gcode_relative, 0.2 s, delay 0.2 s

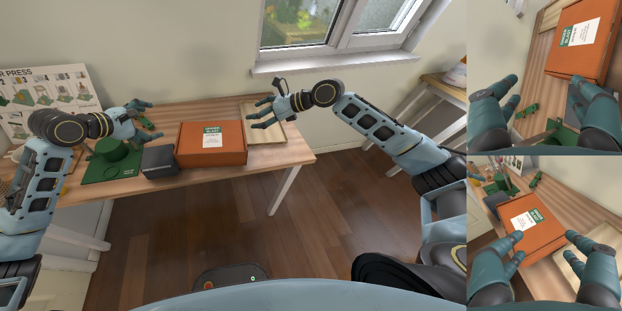R 573 -158 210, 46 66 -59, 82 -57 0, 61, tips 19 -39 131, 19 39 131, -19 39 131, -19 -39 131. L 574 194 220, 68 -48 -56, -70 -21 -68, 79, tips 19 48 131, 19 -48 131, -19 -48 131, -19 48 131. Base. Camera 128 -11 565, 61 -9 -78, -15 -99 0

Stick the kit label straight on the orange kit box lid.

M2
